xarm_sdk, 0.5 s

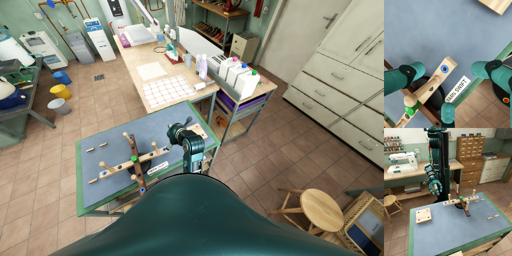R 444 75 205, 31 29 -91, -82 -39 -41, 64, tips 0 -40 152, 35 20 153, -35 20 152. Base. Camera 103 -4 793, 57 -3 -82, -5 -100 0
arm.set_servo_cartesian([444.0, 75.0, 205.3, -155.9, 6.6, -61.5])
arm.set_gripper_position(367)
arm.move_thumb(0.0, -40.0, 152.1)
arm.move_index(34.9, 20.2, 152.7)
arm.move_middle(-34.9, 20.1, 152.3)
base.move(0.0, 0.0, 0.0)

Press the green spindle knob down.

arm.set_servo_cartesian([448.6, 70.8, 205.1, -155.5, 6.4, -62.3])
arm.set_gripper_position(366)
arm.move_thumb(0.0, -39.9, 152.1)
arm.move_index(34.4, 20.4, 152.7)
arm.move_middle(-34.5, 20.5, 152.3)
base.move(0.1, 0.0, 0.0)
